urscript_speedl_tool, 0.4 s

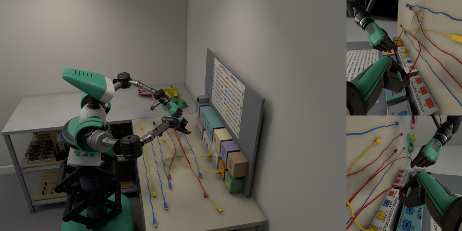R 77 941 1496, 70 70 14, -19 0 98, 3, tips 16 33 124, 16 59 126, 7 45 64, -10 43 57, -21 42 52. L 47 942 1660, 70 70 14, -19 0 98, 3, tips 15 -34 125, 16 -59 126, 7 -45 64, -10 -43 57, -21 -41 52. Base. Camera 1091, 0 48 88, 100 1 0

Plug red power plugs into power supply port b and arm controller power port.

speedl(in_tool([0.000, 0.000, 0.000, 0.00, 0.00, 0.00]), a=5) # right
rq_move(255) # right
set_thumb([-0.003, -0.001, 0.002]) # right
set_index([0.000, 0.000, 0.000]) # right
set_middle([0.000, 0.000, 0.000]) # right
set_ring([0.000, 0.000, 0.000]) # right
set_little([-0.001, -0.002, 0.000]) # right
speedl(in_tool([0.000, 0.000, 0.000, 0.00, 0.00, 0.00]), a=5) # left
rq_move(255) # left
set_thumb([0.000, 0.000, 0.000]) # left
set_index([0.000, 0.000, 0.000]) # left
set_middle([0.000, 0.000, 0.000]) # left
set_ring([0.000, 0.000, 0.000]) # left
set_little([0.000, 0.000, 0.000]) # left
set_base([-0.001, 0.097, 0.001])
